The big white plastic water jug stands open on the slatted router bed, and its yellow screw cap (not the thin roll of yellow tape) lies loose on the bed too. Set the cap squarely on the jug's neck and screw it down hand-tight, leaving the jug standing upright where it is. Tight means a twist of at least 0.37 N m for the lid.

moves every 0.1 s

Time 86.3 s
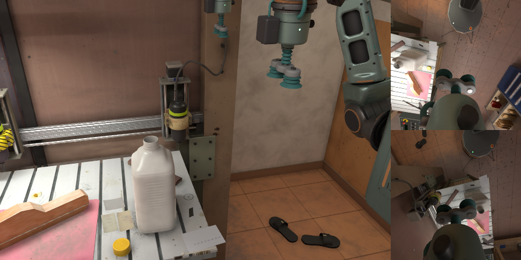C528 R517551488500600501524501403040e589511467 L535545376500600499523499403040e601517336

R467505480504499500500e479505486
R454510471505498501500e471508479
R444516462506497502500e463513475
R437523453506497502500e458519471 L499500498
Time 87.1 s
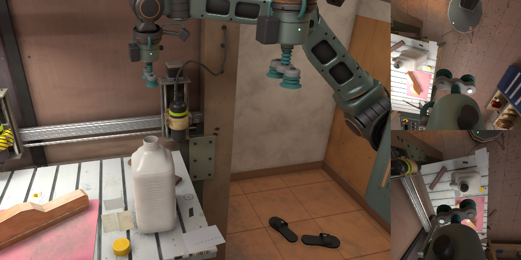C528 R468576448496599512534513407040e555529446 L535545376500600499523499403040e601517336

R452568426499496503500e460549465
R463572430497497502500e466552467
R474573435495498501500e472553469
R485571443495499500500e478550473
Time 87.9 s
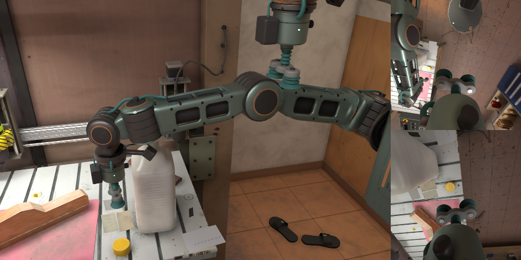C528 R454631403498600502535502406040e534570423 L535545376500600499523499403040e601517336

R505525486498502498500
R504513493
hold
hold
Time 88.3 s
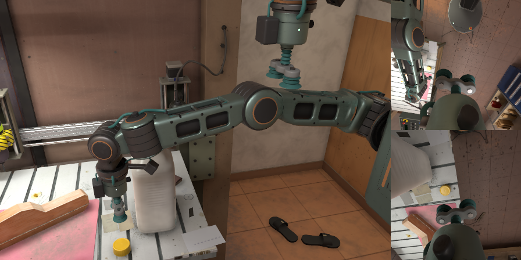C528 R455636401500600500534501406040e534575421 L535545376500600499523499403040e601517336

hold
R500500500
R499505501
R499515503499498500500
R498527505499496500500
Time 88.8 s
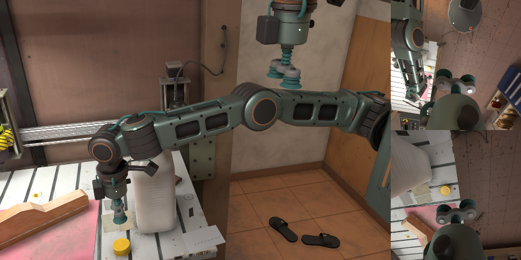C528 R455638401500600500535500406040e533576422 L535545376500600499523499403040e601517336

R497540508499494500500
R496548511500493500460
R496551511500493501500
R496549509500493501500
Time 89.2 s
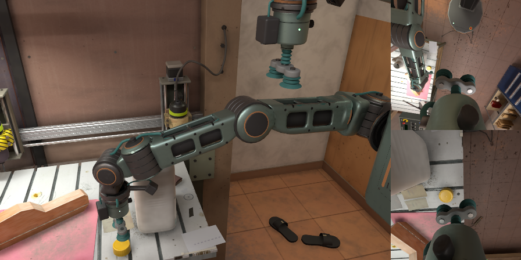C528 R454658405500600499544500410040e531587425 L535545376500600499523499403040e601517336

R498542506500495501500
R499534503
R500524501
R500517500e502523498
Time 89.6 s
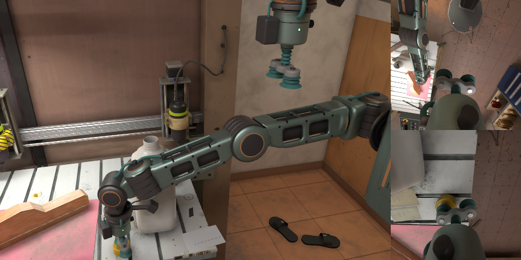C528 R453673407499600499548500412000e530599425 L535545376500600499523499403040e601517336

R500511500
R500507500
R500506500
hold
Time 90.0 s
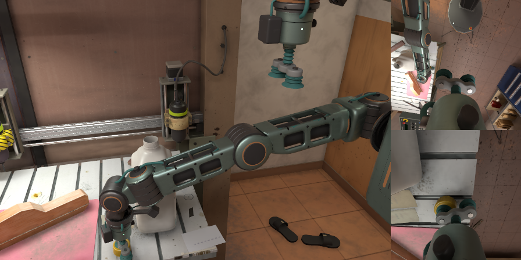C528 R453675407498600501548502412000e531604424 L536545376500600499523499403040e601517336

hold
hold
R500498500497499498500
R500488500497499497500
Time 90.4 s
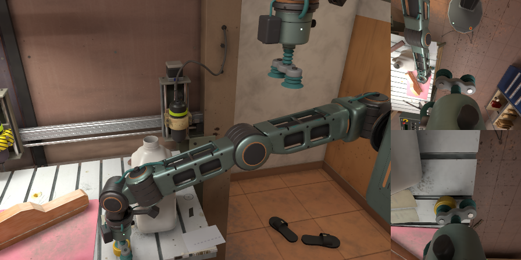C528 R453675407498600502548502412000e531603424 L535545376500600499523499403040e601517336

R500472500
R501459500
R502447500
R503441501498497498500
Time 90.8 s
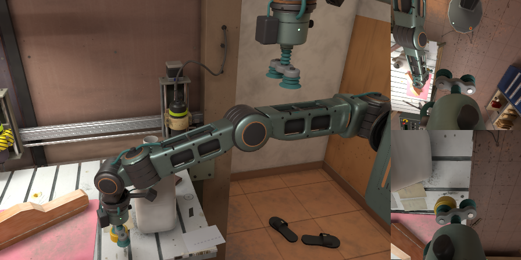C528 R453662407499600501548502412000e531588425 L535545376500600499523499403040e601517336

R503441502498488498500
R504446503497478498500
R506452505497471497500
R507456508498468497500
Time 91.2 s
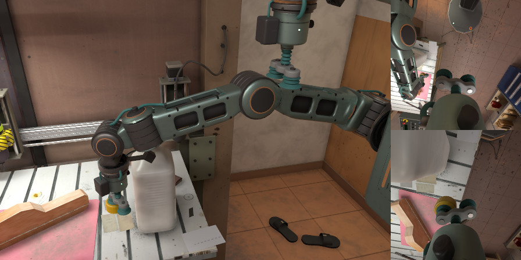C528 R454638408498600501567502426000e534569427 L535545376500600499523499403040e601517336

R508459510498467498500
R509460513498467498500
R510462517498468497500
R512463520498468497500
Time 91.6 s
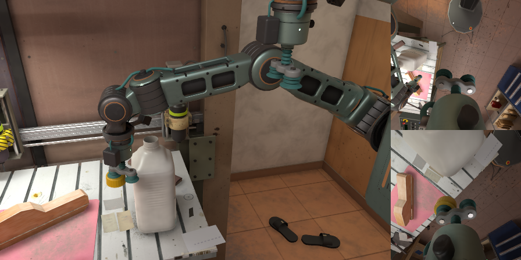C528 R457620412497600501594503467000e539553432 L535545376500600499523499403040e601517336

R514466524499467497500
R515469527500467497500
R517472530500467496500
R518476533500467496500
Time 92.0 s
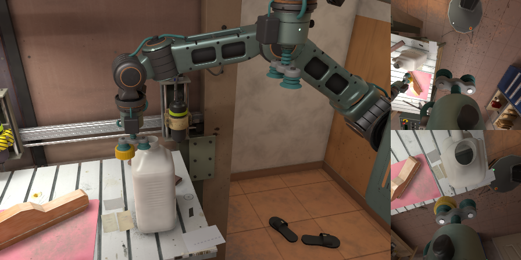C528 R464604425497600499597503522000e546540438 L535545376500600499523499403040e601517336

R519481536501467497500
R519486536501468497500
R518490533502472497500
R515493529502476497500e510489508
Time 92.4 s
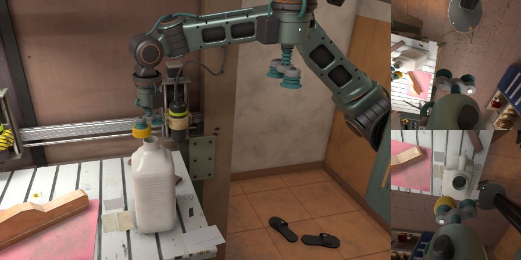C528 R472597440498600498577503564000e553531444 L535545376500600499523499403040e601517336

R512496522502483497500
R510498516502489498500
R505499509503494498500
R501499503504498497500
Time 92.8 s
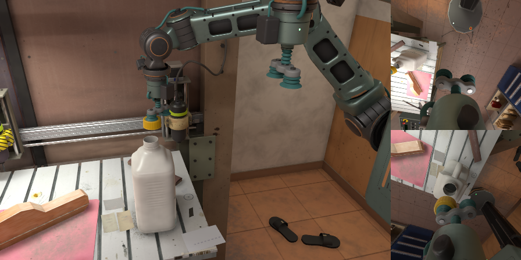C528 R476595447498600497563503577000e556528447 L535545376500600499523499403040e601517336

R500500500
R500501499503500497500
R500500500503500497500
hold
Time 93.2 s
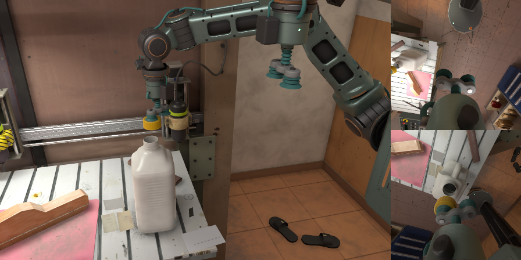C528 R476595447500600499563501577000e556528446 L535545376500600499523499403040e601517336

hold
R498505503506500496500
R495510506509500494500
R493514506510500493500
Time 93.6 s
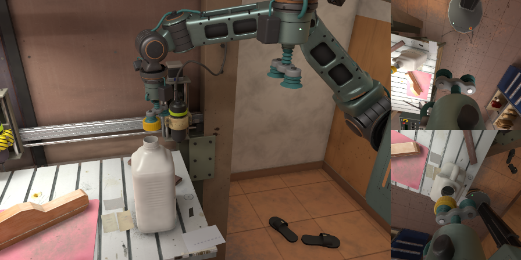C528 R475597449503600504563495577000e553531445 L535545376500600499523499403040e601517336

R493517506509500493500
R495518505
R498516504504500497500
R501513502
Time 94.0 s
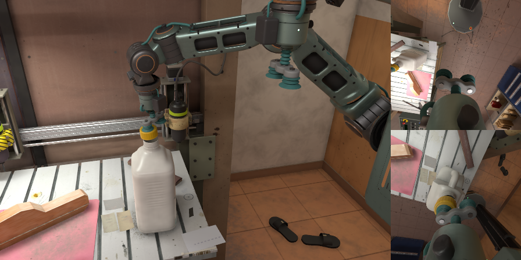C528 R472605451508599510563487577000e548536443 L535545376500600499523499403040e601517336

R502510500
R502507501
R502504503
R502504502501500499500
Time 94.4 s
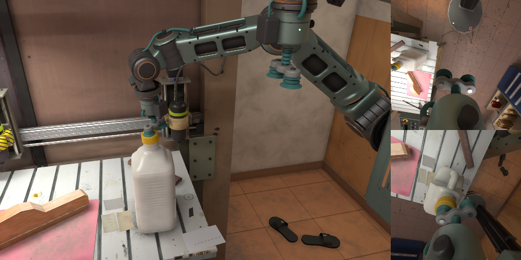C528 R473608451508599510563487577000e548537442 L535545376500600499523499403040e601517336

R501504501
R501506500501500499500
R500509500501500499500
R501510501
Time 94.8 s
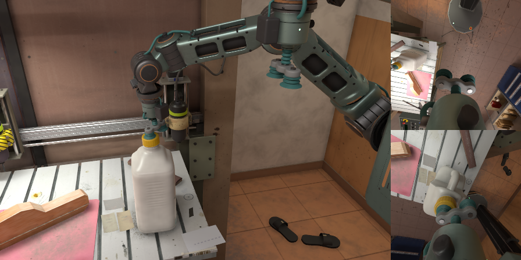C528 R473611451506600508563490577000e548537442 L535545376500600499523499403040e601517336

R502510503502501498500
R503509501503508497500
R503508499503517497500
R503508497503525497500
